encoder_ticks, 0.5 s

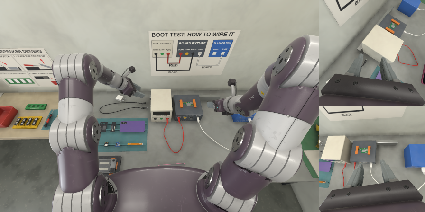R joints 29 19 7 136 121 27 24, 435 -294 256, 62 10 -78, 18 -98 1, 49. L joints 2 53 -2 92 64 42 58, 575 76 202, 23 -59 -77, -93 -37 0, 50. Torso joints 778. Base. Head -3 54. Camera 15 -4 844, 58 -3 -81, -5 -100 0
2373,2266,2125,3598,3419,2352,2325,49,2075,2646,2025,3100,2773,2524,2712,50,778,0,0,2048,2016,2667

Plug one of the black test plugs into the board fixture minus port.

2374,2265,2125,3598,3419,2352,2325,49,2079,2859,2042,2907,2767,2527,2647,50,778,0,0,2048,2017,2666
